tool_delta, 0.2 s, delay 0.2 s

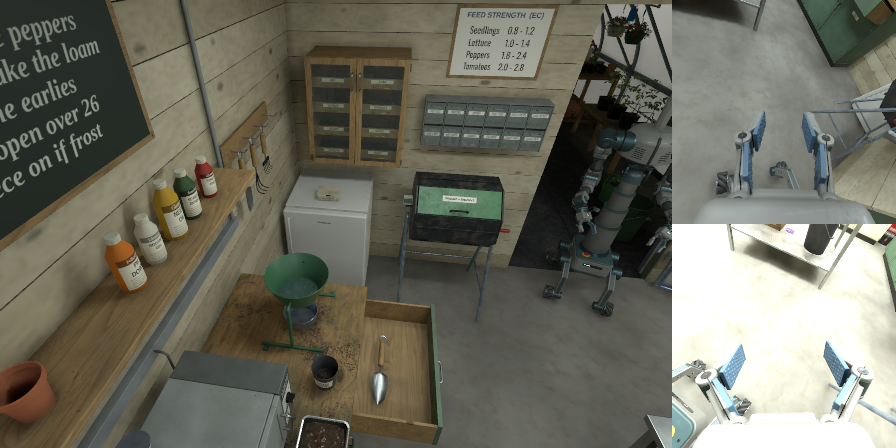R 1562 1424 1781, 1 55 -84, -95 -26 -18, 96. L 1876 1427 1643, -68 53 -50, -73 -45 52, 48. Base. Camera 2193, -1 60 80, 100 1 0

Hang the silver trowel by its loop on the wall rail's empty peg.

R500500501500500500500 L500499501500500500500 B609519445
